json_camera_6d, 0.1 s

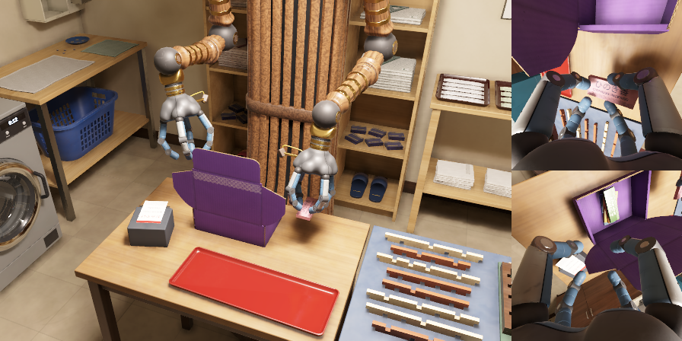R -207 -61 1523, 21 95 25, 3 25 -97, 75, tips 0 -47 179, 47 0 179, 0 47 179, -47 0 179. L 155 109 1461, -17 96 21, -45 -26 86, 48, tips 0 40 178, 29 0 174, 0 -28 173, -39 -3 178. Base. Camera 1026, 0 -84 -54
{"right": {"position": [-0.207, -0.061, 1.523], "rotation": [0.978, -0.206, -0.024, 0.028, 0.247, -0.969], "gripper": 0.075, "thumb": [0.000, -0.047, 0.179], "index": [0.047, 0.000, 0.179], "middle": [0.000, 0.047, 0.179], "ring": [-0.047, 0.000, 0.179]}, "left": {"position": [0.155, 0.109, 1.461], "rotation": [-0.878, -0.057, -0.476, -0.446, -0.264, 0.855], "gripper": 0.048, "thumb": [0.000, 0.040, 0.178], "index": [0.029, 0.000, 0.174], "middle": [0.000, -0.028, 0.173], "ring": [-0.039, -0.003, 0.178]}, "base": [0.000, 0.000, 0.000]}

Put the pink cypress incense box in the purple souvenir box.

{"right": {"position": [-0.234, -0.045, 1.500], "rotation": [0.953, -0.281, 0.115, 0.176, 0.205, -0.963], "gripper": 0.074, "thumb": [0.000, -0.047, 0.179], "index": [0.047, 0.000, 0.179], "middle": [0.000, 0.046, 0.179], "ring": [-0.047, 0.001, 0.179]}, "left": {"position": [0.112, 0.094, 1.486], "rotation": [-0.884, -0.059, -0.464, -0.436, -0.258, 0.862], "gripper": 0.033, "thumb": [0.000, 0.032, 0.175], "index": [0.029, 0.000, 0.174], "middle": [0.000, -0.028, 0.173], "ring": [-0.028, 0.008, 0.173]}, "base": [0.000, 0.000, 0.000]}
